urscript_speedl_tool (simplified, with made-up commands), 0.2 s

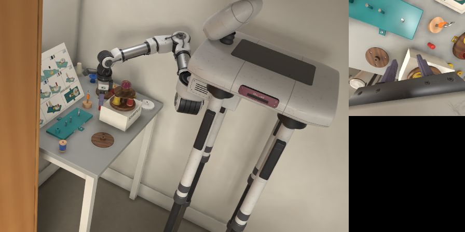R -126 1039 1516, 1 100 1, -17 0 99, 51. Base. Camera 1170, 13 57 81, 97 -23 0

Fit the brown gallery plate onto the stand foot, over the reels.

speedl(in_tool([-0.030, -0.224, 0.002, 0.01, 0.03, 0.18]), a=5)
rq_move(138)
set_base([0.000, 0.000, 0.00])
